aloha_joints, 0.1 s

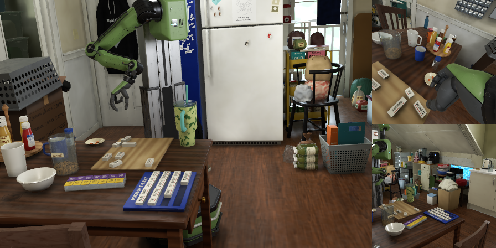R joints -48 42 133 -100 152, 164 -388 183, 25 -4 -97, -48 -87 -9, 32, tips 15 23 125, 24 71 125, 6 71 126, -10 40 66. Torso joints 857. Base. Camera 2048 -1090 653, -83 48 -28, 51 86 -7
[-0.831, 0.735, 2.325, -1.738, 2.656, 0.34, 0.015, 0.023, 0.125, 0.024, 0.071, 0.125, 0.006, 0.071, 0.126, -0.010, 0.040, 0.066, 0.857, 0.000, 0.000, 0.000]

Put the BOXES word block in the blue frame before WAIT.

[-0.688, 0.633, 2.190, -1.826, 2.640, 0.34, 0.015, 0.024, 0.125, 0.023, 0.070, 0.125, 0.006, 0.071, 0.126, -0.010, 0.040, 0.065, 0.857, 0.000, 0.000, 0.000]
